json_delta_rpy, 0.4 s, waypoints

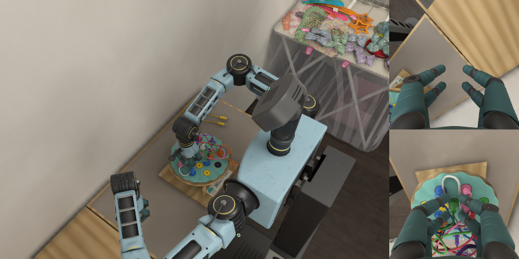R 375 14 166, -1 -8 -100, 99 -12 0, 13, tips 19 -15 132, 19 15 132, -19 15 131, -19 -16 131. L 362 338 230, 0 0 -100, 68 73 0, 30, tips 18 23 131, 19 -23 131, -19 -23 131, -19 23 131. Base. Camera -99 628 1360, 36 -50 -79, -81 -59 0

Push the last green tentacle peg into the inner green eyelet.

{"right": {"position": {"x": -0.1, "y": -0.8, "z": -2.4}, "rotation": {"roll": 0.1, "pitch": 0.0, "yaw": 0.0}, "grip": 0.07, "thumb": {"thumb_x": 0.0, "thumb_y": 5.8, "thumb_z": 0.0}, "index": {"index_x": 0.0, "index_y": -5.5, "index_z": 0.0}, "middle": {"middle_x": 0.0, "middle_y": -1.2, "middle_z": 1.0}, "ring": {"ring_x": 0.0, "ring_y": 2.9, "ring_z": 1.1}}, "left": {"position": {"x": 0.2, "y": -0.2, "z": -0.3}, "thumb": {"thumb_x": 0.0, "thumb_y": 0.1, "thumb_z": 0.0}, "index": {"index_x": 0.0, "index_y": -0.1, "index_z": -0.1}, "middle": {"middle_x": 0.0, "middle_y": -0.1, "middle_z": -0.1}, "ring": {"ring_x": 0.0, "ring_y": 0.1, "ring_z": -0.1}}, "base": {"forward": -0.1, "left": -0.1, "turn_left": 0.0}}
